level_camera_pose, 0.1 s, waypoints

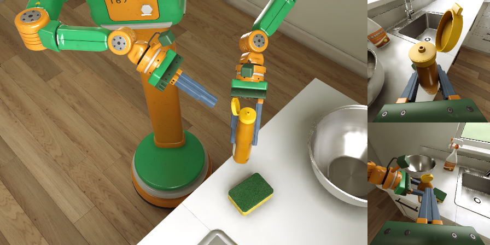R 19 637 515, 80 47 -37, -42 0 -91, 0. L 96 744 480, -13 59 -80, -99 1 17, 39. Camera 867, -5 81 58, 100 6 0
R505659379580547463458500409000 L524686370487559420401501517039

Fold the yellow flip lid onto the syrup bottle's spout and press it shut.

R513657376580547462457500410000 L524686370487558420401500517034
